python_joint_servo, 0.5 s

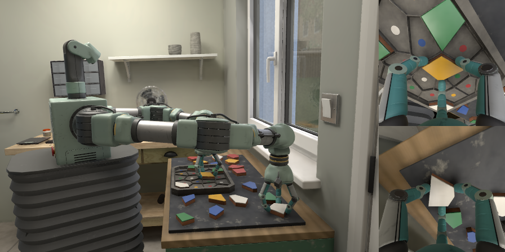R joints 88 50 -99 63 -116 96 61, 576 -450 32, 0 0 -100, -22 97 0, 54, tips 0 -34 147, 30 18 147, -31 18 147. L joints 86 0 -92 71 -126 105 -2, 527 -69 49, 0 0 -100, 76 -65 0, 64, tips 0 39 147, 34 -20 147, -36 -20 147. Torso joints 336. Base. Camera -81 -1079 456, 46 87 -16, 88 -47 -4
right.servo_j([1.538, 0.876, -1.725, 1.099, -2.018, 1.674, 1.060])
right.gripper.move(0.054)
right.move_thumb(0.000, -0.034, 0.147)
right.move_index(0.030, 0.018, 0.147)
right.move_middle(-0.031, 0.018, 0.147)
left.servo_j([1.504, -0.002, -1.603, 1.238, -2.207, 1.838, -0.039])
left.gripper.move(0.064)
left.move_thumb(0.000, 0.039, 0.147)
left.move_index(0.034, -0.020, 0.147)
left.move_middle(-0.036, -0.020, 0.147)
torso.move(0.336)
base.move(0.000, 0.000, 0.000)

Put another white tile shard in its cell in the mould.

right.servo_j([1.590, 0.882, -1.738, 1.128, -2.026, 1.725, 1.041])
right.gripper.move(0.037)
right.move_thumb(0.000, -0.023, 0.144)
right.move_index(0.016, 0.009, 0.142)
right.move_middle(-0.016, 0.009, 0.142)
left.servo_j([1.540, 0.019, -1.592, 1.253, -2.191, 1.869, -0.019])
left.gripper.move(0.065)
left.move_thumb(0.000, 0.040, 0.147)
left.move_index(0.035, -0.020, 0.147)
left.move_middle(-0.035, -0.020, 0.147)
